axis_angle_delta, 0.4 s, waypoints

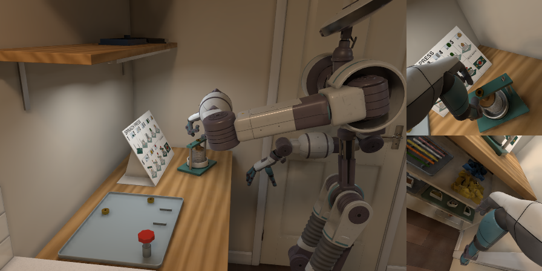R 232 -385 752, -9 -6 -99, 99 -14 -8, 119, tips 21 -14 152, 30 130 154, 6 130 155. L 599 -296 1035, 1 0 -100, -92 39 -1, 23, tips 24 -28 133, 25 -88 136, 8 -55 81. Base. Camera 455 1233 1555, 7 -95 -31, -100 -8 3

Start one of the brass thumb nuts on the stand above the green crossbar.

right position: 0.0 0.0 0.0; thumb: 0.0 0.0 0.0; index: 0.0 0.0 0.0; middle: 0.0 0.0 0.0
left position: 0.3 0.6 1.1; rotation: 0.74 0.66 -0.14 0.1; gripper: 2.5; thumb: 0.0 0.2 0.0; index: 0.0 -0.2 0.0; middle: 0.0 0.0 1.0
base: 0.0 0.0 0.0
